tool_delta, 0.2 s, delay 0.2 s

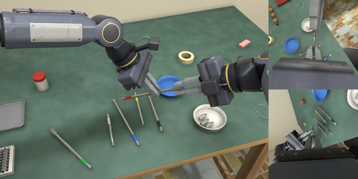R 110 483 494, -78 53 33, 34 80 -49, 11. L 47 516 519, 55 84 -4, -29 15 -94, 7. Camera 655, -1 70 71, 100 2 0

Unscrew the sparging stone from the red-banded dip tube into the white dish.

R501500498500501501515 L499500500500500500493
